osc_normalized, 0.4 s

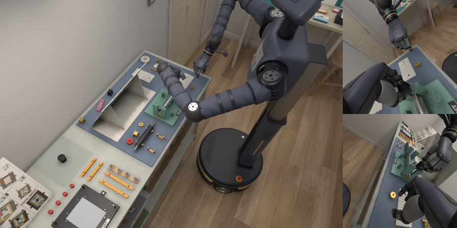R 381 -120 110, 0 0 -100, 50 87 0, 20, tips 15 22 124, 15 71 125, 7 43 74, -10 40 66, -21 39 59. L 512 28 151, -2 -2 -100, 21 98 -2, 16, tips 15 -30 124, 21 -62 126, 4 -62 125, -11 -66 123, -29 -72 111. Base. Camera 325 973 1194, 12 -56 -82, -97 -25 4

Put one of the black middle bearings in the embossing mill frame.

[0.000, 0.000, 0.000, 0.000, 0.000, 0.000, 0.59, 0.000, 0.000, 0.000, 0.000, 0.000, 0.000, 0.000, 0.000, 0.000, 0.000, 0.000, 0.000, 0.000, 0.000, 0.000, -0.003, -0.005, -0.241, -0.022, 0.010, 0.000, 0.96, 0.000, 0.000, 0.000, 0.000, 0.000, 0.000, 0.000, 0.000, 0.000, 0.000, 0.000, 0.000, 0.000, 0.000, 0.000, 0.000, 0.000, 0.000]
